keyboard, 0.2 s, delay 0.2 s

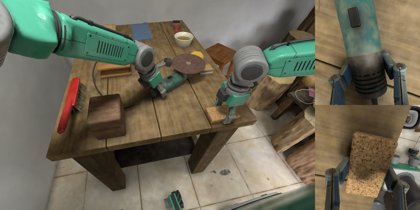R 242 447 332, 0 100 0, 20 0 -98, 60. L 4 447 455, 28 93 24, 66 0 -75, 49. Camera 467, 0 77 64, 100 0 0

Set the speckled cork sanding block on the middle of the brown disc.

R> a2 r32 w4 x9 L> x10
